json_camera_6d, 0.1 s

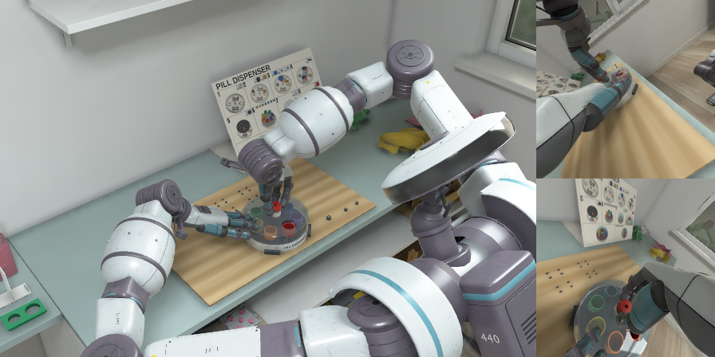R 19 72 1659, 0 81 59, 49 -52 70, 26, tips 23 36 153, 34 81 154, 9 82 154. L -139 188 1591, 3 78 63, -82 38 -43, 35, tips 72 -128 92, 37 -177 119, 6 -190 126. Base. Camera 1147, 0 -80 -59
{"right": {"position": [0.019, 0.072, 1.659], "rotation": [-0.874, -0.290, 0.391, 0.486, -0.516, 0.705], "gripper": 0.026, "thumb": [0.023, 0.036, 0.153], "index": [0.034, 0.081, 0.154], "middle": [0.009, 0.082, 0.154]}, "left": {"position": [-0.139, 0.188, 1.591], "rotation": [0.573, 0.500, -0.650, -0.819, 0.382, -0.428], "gripper": 0.035, "thumb": [0.072, -0.128, 0.092], "index": [0.037, -0.177, 0.119], "middle": [0.006, -0.190, 0.126]}, "base": [0.000, 0.000, 0.000]}

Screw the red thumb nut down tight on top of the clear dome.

{"right": {"position": [0.019, 0.072, 1.659], "rotation": [-0.976, -0.130, 0.178, 0.220, -0.579, 0.785], "gripper": 0.031, "thumb": [0.023, 0.031, 0.153], "index": [0.034, 0.085, 0.154], "middle": [0.009, 0.085, 0.154]}, "left": {"position": [-0.140, 0.195, 1.595], "rotation": [0.571, 0.492, -0.657, -0.821, 0.338, -0.461], "gripper": 0.020, "thumb": [0.072, -0.128, 0.092], "index": [0.038, -0.177, 0.120], "middle": [0.007, -0.176, 0.139]}, "base": [0.000, 0.000, 0.000]}
